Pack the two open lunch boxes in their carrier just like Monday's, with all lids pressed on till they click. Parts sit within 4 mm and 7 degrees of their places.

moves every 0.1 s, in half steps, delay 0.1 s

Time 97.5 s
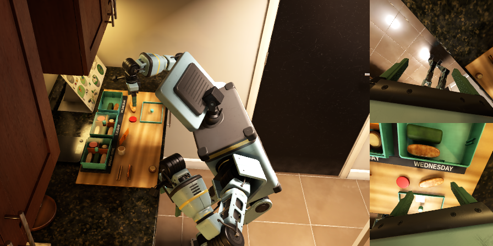C542 R449843669500600501468500595093e515805705 L505812476500600500450500587110e551791425

R500500500
hold
R503510501500502500500
R503524501
R502550499
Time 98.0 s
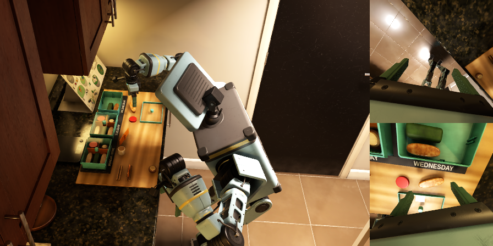C542 R450846669501600501469500595093e516806706 L505812476500600500450500587110e551791425

R500568500
R500562500
R500540500498500501500
R500518500
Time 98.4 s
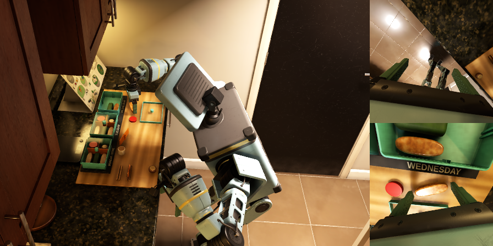C542 R450858669501600500469500595093e517808706 L505812476500600500450500587110e551791425

R500506500
hold
R500500500500500500497
R500500500500500500496
